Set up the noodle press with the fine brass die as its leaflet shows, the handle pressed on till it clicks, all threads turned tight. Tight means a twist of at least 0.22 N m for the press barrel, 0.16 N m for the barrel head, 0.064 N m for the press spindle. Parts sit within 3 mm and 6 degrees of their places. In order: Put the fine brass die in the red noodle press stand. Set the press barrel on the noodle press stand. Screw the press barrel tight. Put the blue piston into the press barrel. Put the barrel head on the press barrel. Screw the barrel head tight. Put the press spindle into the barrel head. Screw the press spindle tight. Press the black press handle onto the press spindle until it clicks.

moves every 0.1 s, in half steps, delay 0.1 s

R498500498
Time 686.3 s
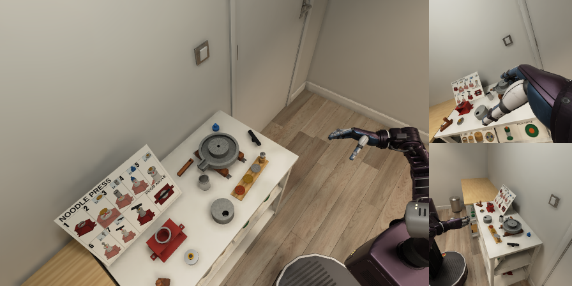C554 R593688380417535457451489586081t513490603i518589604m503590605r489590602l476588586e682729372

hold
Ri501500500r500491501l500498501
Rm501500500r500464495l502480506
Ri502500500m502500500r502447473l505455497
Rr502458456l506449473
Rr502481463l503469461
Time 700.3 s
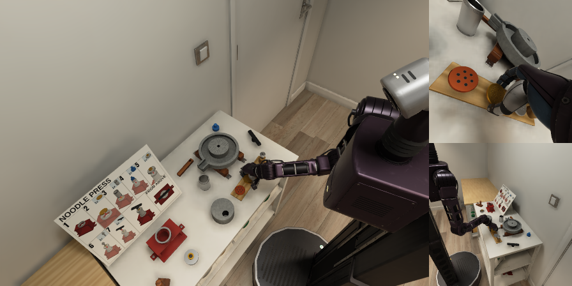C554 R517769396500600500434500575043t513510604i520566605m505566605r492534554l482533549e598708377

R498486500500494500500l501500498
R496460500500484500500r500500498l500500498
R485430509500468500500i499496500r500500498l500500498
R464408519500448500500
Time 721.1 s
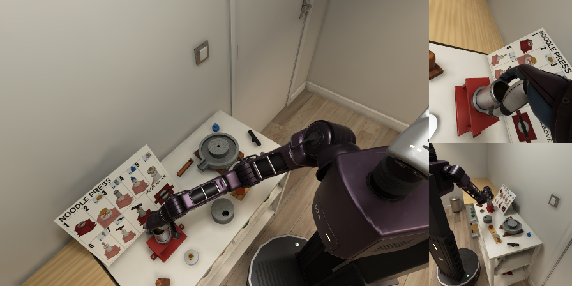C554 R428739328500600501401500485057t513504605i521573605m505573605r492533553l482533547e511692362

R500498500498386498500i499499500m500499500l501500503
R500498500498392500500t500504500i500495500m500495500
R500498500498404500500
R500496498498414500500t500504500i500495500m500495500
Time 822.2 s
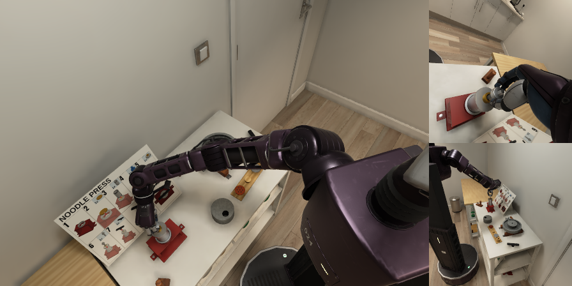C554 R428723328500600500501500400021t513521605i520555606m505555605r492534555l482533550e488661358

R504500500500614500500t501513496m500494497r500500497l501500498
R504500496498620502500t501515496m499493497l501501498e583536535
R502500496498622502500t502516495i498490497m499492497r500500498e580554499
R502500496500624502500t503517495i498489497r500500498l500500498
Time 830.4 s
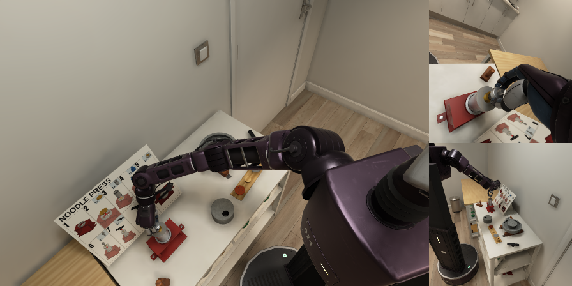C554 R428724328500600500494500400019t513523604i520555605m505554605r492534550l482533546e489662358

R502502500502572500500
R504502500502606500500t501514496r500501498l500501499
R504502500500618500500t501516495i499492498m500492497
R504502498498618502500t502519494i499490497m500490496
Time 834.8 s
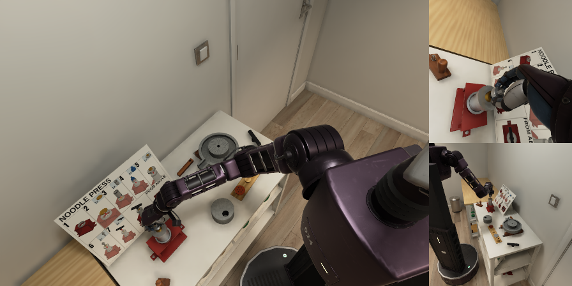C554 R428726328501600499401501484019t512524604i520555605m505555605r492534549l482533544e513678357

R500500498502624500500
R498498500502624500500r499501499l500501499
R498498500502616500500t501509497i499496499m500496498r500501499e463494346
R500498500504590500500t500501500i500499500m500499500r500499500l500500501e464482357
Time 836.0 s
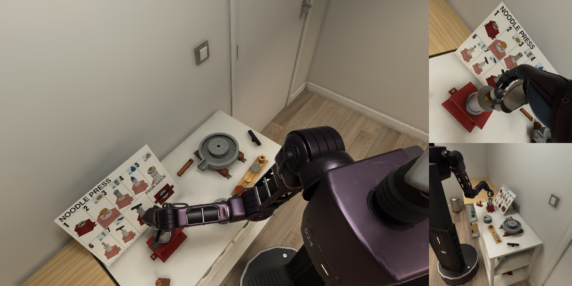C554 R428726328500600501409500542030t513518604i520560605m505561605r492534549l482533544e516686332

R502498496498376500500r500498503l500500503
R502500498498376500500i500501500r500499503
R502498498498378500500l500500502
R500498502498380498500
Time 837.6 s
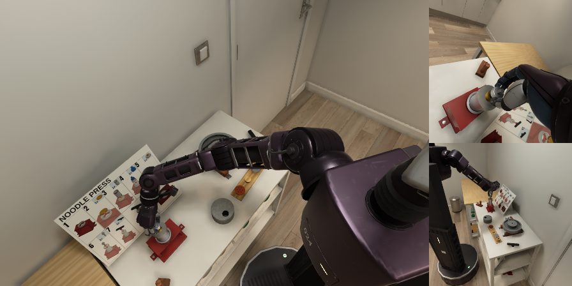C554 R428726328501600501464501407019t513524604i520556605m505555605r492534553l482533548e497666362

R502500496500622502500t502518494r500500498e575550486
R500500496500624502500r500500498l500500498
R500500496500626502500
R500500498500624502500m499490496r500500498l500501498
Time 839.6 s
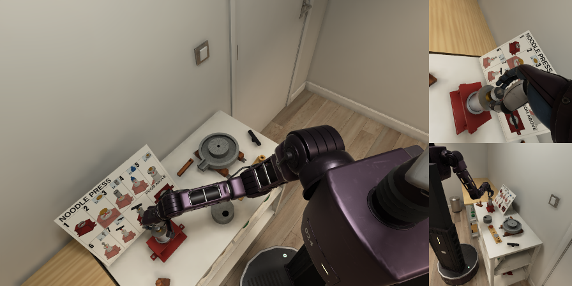C554 R428727327500600501400500495033t513516604i520562605m505562605r491534554l482533548e515682349

R502498500496376500500
R498496500498376500500t500504500i500496500m500496500l500499501
R498498500498374500500
R498496498498378500500i500496500m500496500
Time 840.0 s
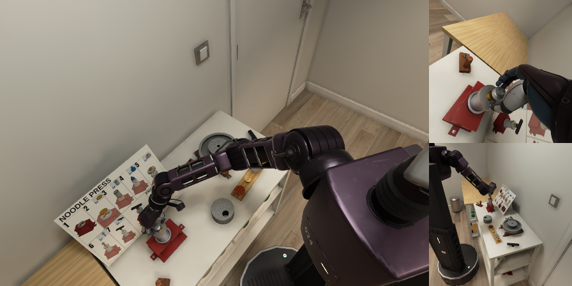C554 R428727328500600501437501422032t513517604i520561605m505561605r492534555l482533550e503670364

R500494496496414500500t500503500i500496500m500496500
R500494496t500503500i500496500m500496500
R502496498498490500500i500496500m500496500
Rt499498500i500496500m500496500
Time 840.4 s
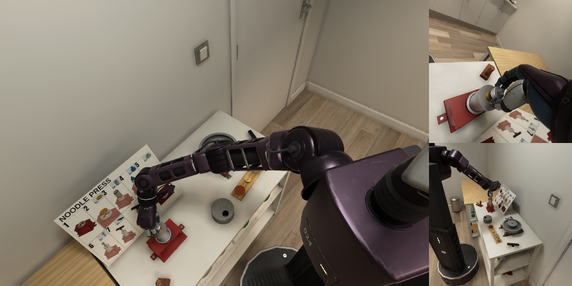C554 R428727328500600500490500401023t513521604i520556605m505556605r492534556l482533550e490664357

Rt500502500i499499500m500499500
Rt500510498i499496499m500496498r500500498l501501499
R502500500502522500500t501517496i498493498m500493497l501500498
R502500500502564500500t501518495i499491497m500492497r500500497l501500498
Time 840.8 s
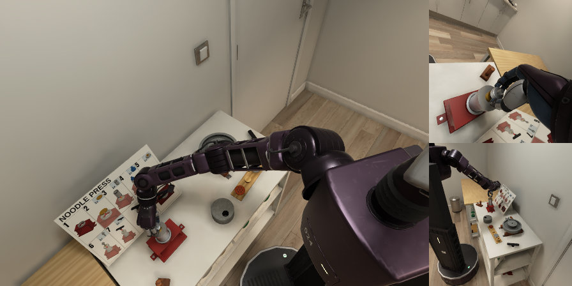C554 R428727328500600500490500400021t513521604i520555605m505555605r492534555l482533550e490664357

R504500500502602500500t502518495i499489497m500491497l500500498
R504500498500620500500r500500498l500500498e587538537
R504500498498624502500m500490496r500500498l500500498
R502502496498624502500r500500498
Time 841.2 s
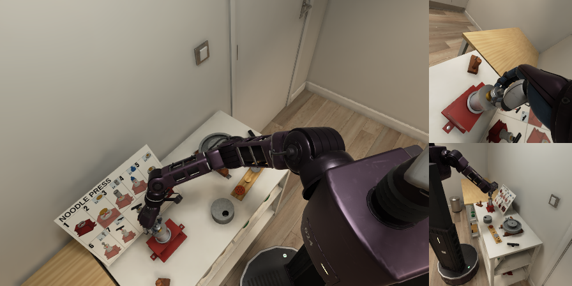C554 R428727328501600501440501420018t513524604i521555605m505555605r492534552l482533547e502668364

R502500496500624502500r500500498l500501498e562568427
R500500496500624500500
R500500498502626500500r500500498l500501498
R502500498502626500500
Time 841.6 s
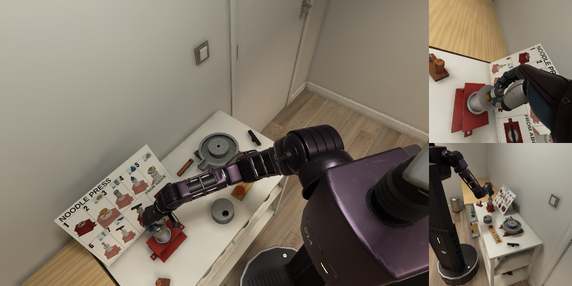C554 R428727328501600499401501489018t512523604i521554605m506554605r492534550l482534545e514680353

R502500498502626500500
R500500498502626500500t503518494r500501499l500501499
R500500498502614500500t501510497i498495498m499495498e453482370
R500498498504590500500t500501500i500499500m500499500r500500501l500500501e454474382
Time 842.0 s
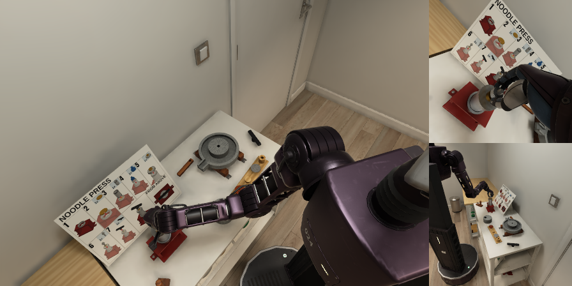C554 R428728328500600499425501566018t513523604i521554605m506554605r492534548l482534544e513685328

R502498496502550498500t500499500i500503500m500503500r500499501l500499501
R502498496502506498500t500498500i501505500m501505500
R502500498502462498500t501495500i500509500m500508500r500500501l500500501
R504500498502420500500m500506500r500500503l501499503e547526562
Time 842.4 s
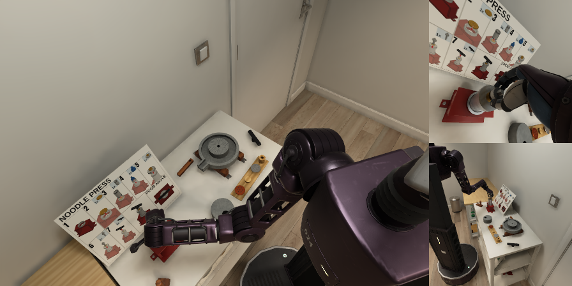C554 R428727328500600499456500590024t512520605i521556605m506556605r492534549l482534544e507682313

R504500498500392500500t500498500i499504500
R502498498500380500500r500499503l500500503e541512638
R500498498500378500500r500500502l500500502
R502500498498376500500e501470657
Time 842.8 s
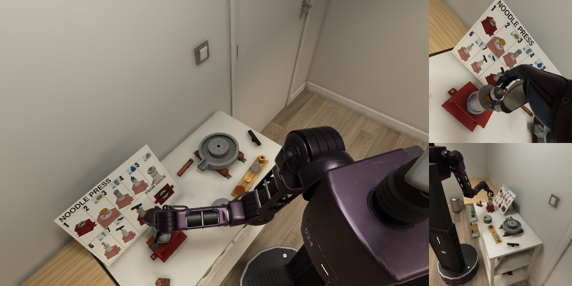C554 R428727328500600500412500547034t513516605i520563605m506562605r492533552l482533547e516686329

R502500496498376500500r500500502l500500501
R504500498498376500500l500500501
R502500498498378498500l500500501
R500498502498380498500r499501501e429436558
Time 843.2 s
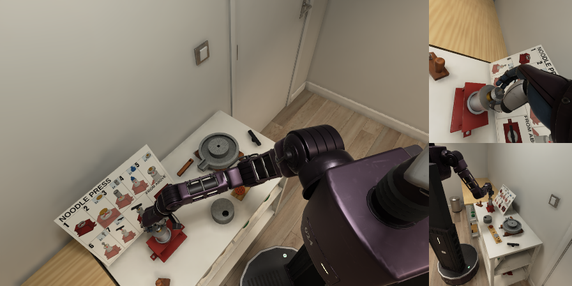C554 R428728327500600501405500468033t512516605i520563605m506562605r492533554l482533549e513678356

R498496502498380500500t500506500i500495500m500495500
R498496498496378500500
R500494496496396500500t500505500i500495500m500495500
R500494496496440500500t500505500i500495500m500495500
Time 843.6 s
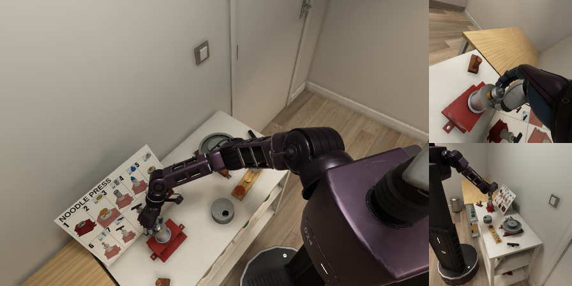C554 R428728328500600501457501410026t512521605i520559605m506559605r491534555l482533550e499668362

R502496496498478500500t500505500i500495500m500495500
Rt500500499i500495500m500495500
Rt500506498i499498499m499498499
R502498500500506500500t501514496i499495498m499495497r500500498l500500499
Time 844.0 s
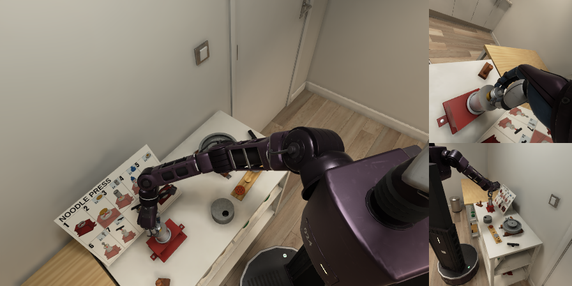C554 R428728328500600500482499402021t513521605i521555606m506555606r491534555l482533550e492665358

R502500500502540500500t502521494i498492497m499492496l500500498
R502500500502584500500t502521493i499491497m500491496r500500498l501500498
R502500498500614500500r500500498l501500498
R502500498498622500500i498490497r500500498l501500498e577540510
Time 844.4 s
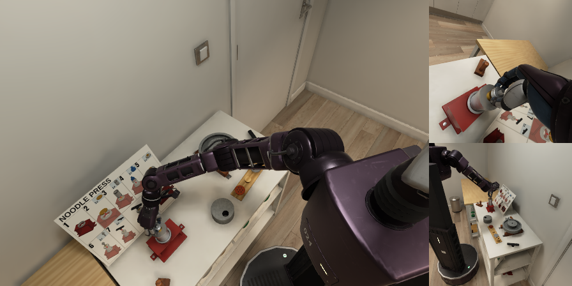C554 R428728328500600501458501409018t513524604i520555605m505555605r491534553l482533548e498667362

R500500496498622500500t501518494i498490497r500500498
R500500496500624502500r500500498l500500498e566566431
R500500498502624502500
R500500498502624502500r500500498l500500498
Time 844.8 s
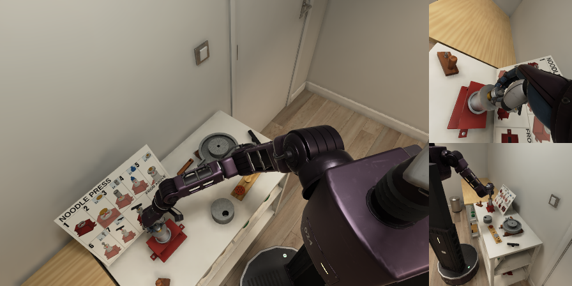C554 R428728328501600499403500476018t512524604i520555605m505555605r492534551l482533545e514680354

R500500500502624500500
R500500500502624500500
R500500500502624498500r500501498l500501499
R500498500502622498500t501516495i499492498m500493497r500501499
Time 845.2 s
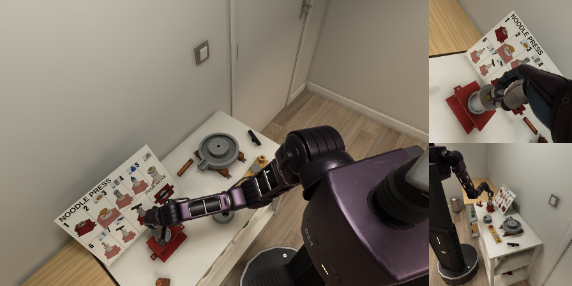C554 R428728328500600499411500546019t513523604i520554605m505555605r492534549l482533544e515685334

R500498500502602498500t500506498i499497499m500497499e446472381
R502498498502572498500t500499500i500502500m500501500r500499501l500499501e458470400
R502498496502526498500t501499500i500504500m500504500
R502498496502484500500t501497500i500506500m500506500e509504507
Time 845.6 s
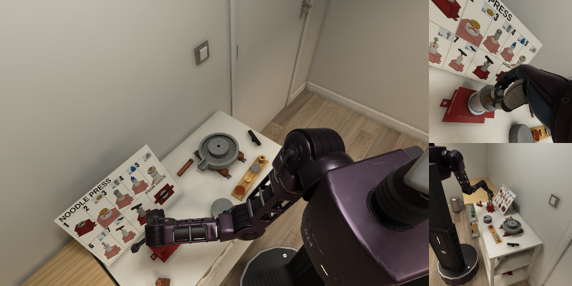C554 R428729328499600499459501591021t512521604i520554605m506555605r492534548l482534544e507682312

R504500498502436500500t501495500i500506500m500507500r500500502l501499502e541526560
R504500500502402500500m500504501r500500504l501499502e554532599
R502500500500380500500t500498500r500501504l500500504e551524633
R502498498500372500500e533502657
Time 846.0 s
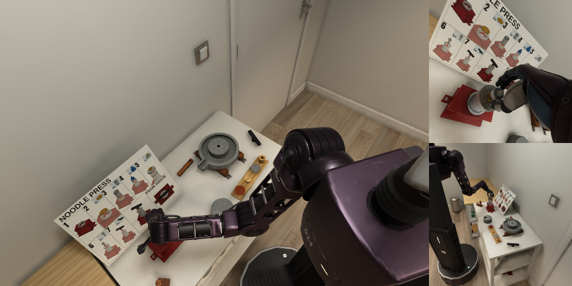C554 R428728328500600500434500575032t513517605i520561605m506562605r492533551l482533546e512685320

R504500496498372500500r500500503
R504500494498372498500r500500502l500500501
R502500494498372498500l501500501
R502498496498374500500t500505500i500496500m500494499
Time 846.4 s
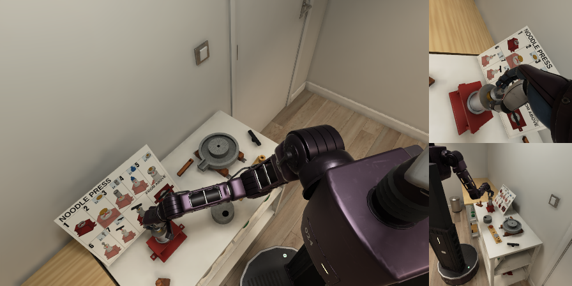C554 R428729328500600501400500500033t513516605i520562605m506562606r492534555l482533549e515682348

R500498502498378500500l500500501
R500498504498382500500t500505500i500496500m500494500
R498496502496416500500t500505500i500496500m499500500
R500494498496458500500t500504500i500496500m500501500
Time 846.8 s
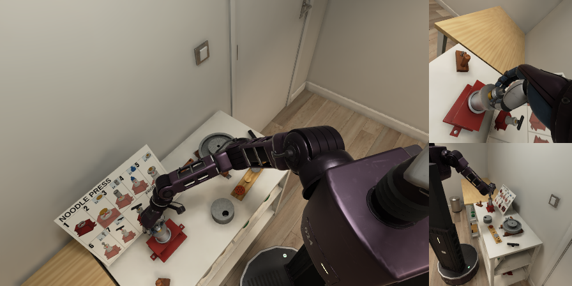C554 R428729328500600502438501422023t513521605i520558605m506557605r492534555l482533550e501668364

R502496496498488500500t500502500i499501500
Rt500507498i499499499m500496499
Rt501514496i499495499m500492498r500500498l501500498
R500498498t502519494i499491498m499489497
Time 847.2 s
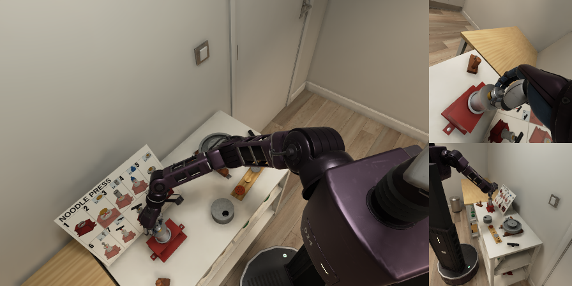C554 R428729328500600500446500416022t513523605i520557605m505557605r492534555l482533550e500667364

Rt502516495i499492498m500491497r500500497
Rt501513496i499494498m500493497l501500498
R500496498m500494498r500500498
Ri499495499r500500498l500500498
Rr500500498l500500498
hold
Rr500500498l500500498
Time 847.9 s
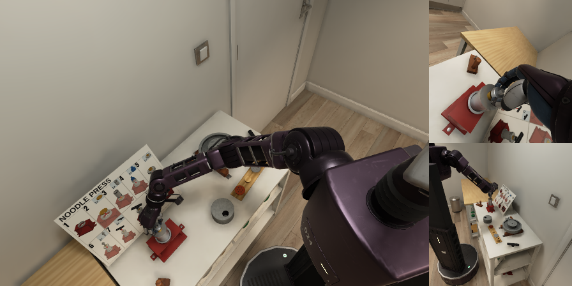C554 R428728328500600500446500416019t513523604i520555605m505556605r492534550l482533545e500667364

hold
R500496498500516500500
R500498498500556500500r500501499l500501499e536520505
R500498496500594500500t501516495i499493498m500492497
R500498496500614500500t501518495i499492498m500491497
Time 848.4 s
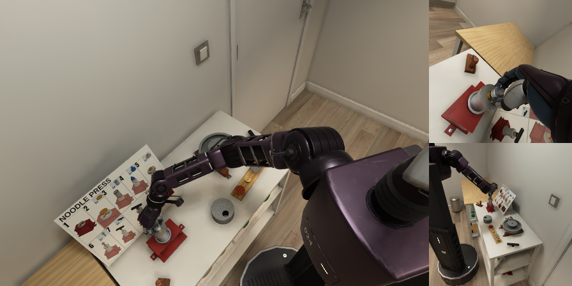C554 R428729328501600500435501424019t513523604i520555605m505555605r492534549l482533544e503669365

R500498496500620502500t501519494r499501499l500501499e558566429
R500498498502622502500t502519494
R500498498502624502500t503520493
R500498498502624500500m499491496r500501499
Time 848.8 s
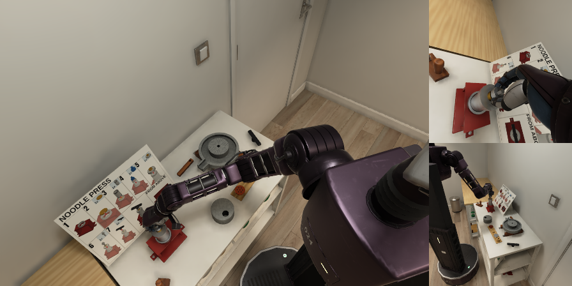C554 R428729328500600499400500490019t512523605i520555605m506555605r491535548l482535543e514680354

R500498498502624500500
R500498498502624498500
R498498500502616498500t501513496i499495498m500494498e448482373
R498496500502592498500t500503500i500499500m500499500e451474386
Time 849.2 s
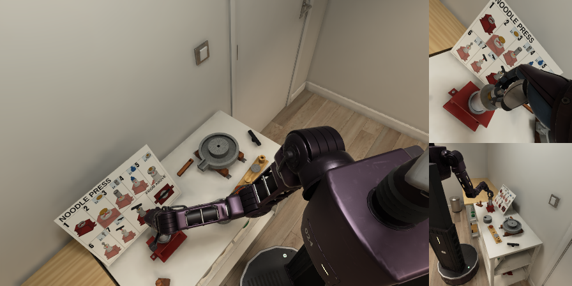C554 R428729328500600499425501567019t513523604i520555605m505555605r492536547l482535542e513685328

R500496498504558498500t500499500i500502500m500502500e465474413
R502498496504512498500t501498499i500505500m500505500
R504500496502470500500t501495499i500508500m500507500r500499501l500500501e520510520
R504502498500428500500i500506500r500500503l501498502
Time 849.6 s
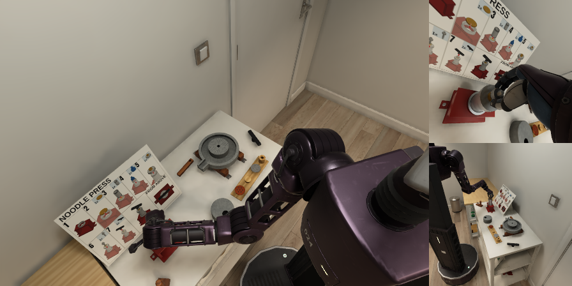C554 R427729328500600500459500591024t512520605i520556605m505557605r492536547l482535542e506681312

R504500498500398500500t500497500r500499503l500499503
R502498498500382500500r500499506l500499503e546520624
R502498498500380500500r500499504l500499505e528502651
R504500498500378498500r500500503
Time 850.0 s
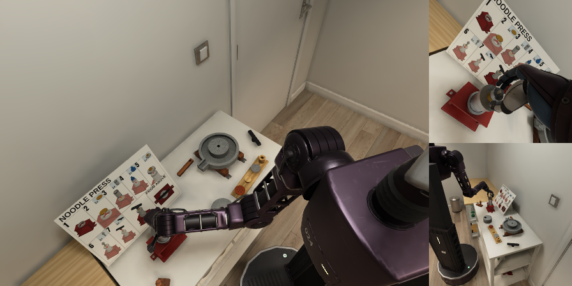C554 R428729328500600500416499554033t512516604i520562605m505562605r492535551l482533545e515686326

R504500496498378498500r500500502
R502500496498378500500
R502500496498378500500l500500501
R502500500498380500500r500500501
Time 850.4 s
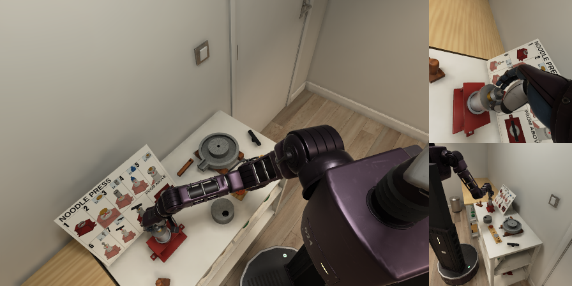C554 R428729327500600501405500468033t512516604i520562605m505562605r492534555l482532549e511677359

R502498502498380498500t500504500i500496500m500495500e425440534
R500498502498380498500
R500494496496392500500t500504500i500496500m500495500
R500494494496432500500t500503500i500496500m500495500
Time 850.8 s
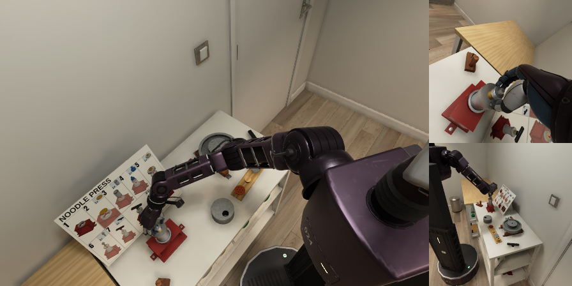C554 R428729328500600502448502415028t512519604i520559605m505559605r492534555l482532550e500669362

R502496496496472500500t500503500i500496500m500495500
Rt500501500i500496500m500495500
Rt500499500i500496500m500499499
R502498498t501505499i500499499m500497498
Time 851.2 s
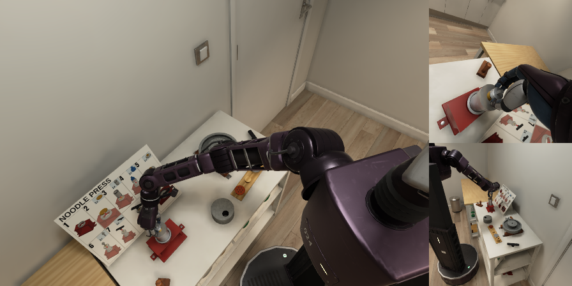C554 R428729327500600499476499403022t512520604i520555605m505554606r492534555l482532550e494666359

Rt501512497i499496498m500493497r500500498l501501498
R502498500502512500500t502518495i499493497m500491496
R502500500502550500500t501514497i499494499m500493498r500500498
R502500500502588500500m500493497r500500498l501500498
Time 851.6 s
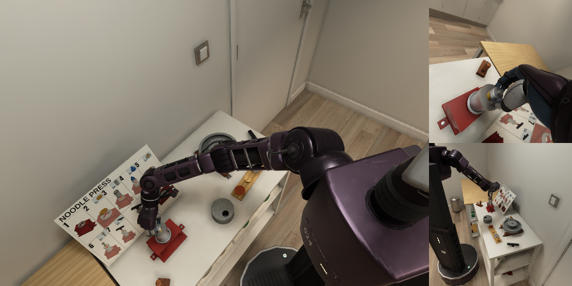C554 R428729328500600500470500404019t513522604i520555604m505553605r492534554l482533548e494666359

R504500498500608500500i499493498m500492497r500500498
R504500498498610502500t501515495i499492497m500491496r500500498l500500498e570542500
R502500496498612502500t502517494i499491497m499489495r500500498l500500498
R502500496500612502500t502518494r500500498
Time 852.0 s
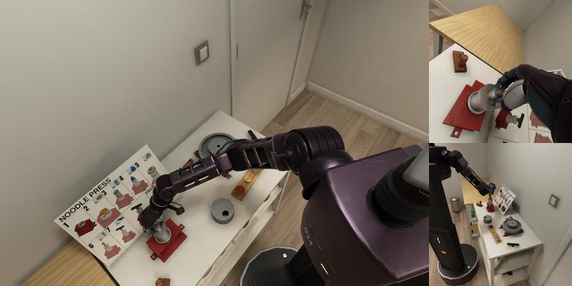C554 R428729328501600500417500445019t512523604i520554605m506554605r492534551l483533546e506671363

R502500496502614500500r500500498l500500498
R502500496502614500500m500490496r500500498
R502500498502614500500t504518494r500501498l500501499
R502500498502608500500e490520399
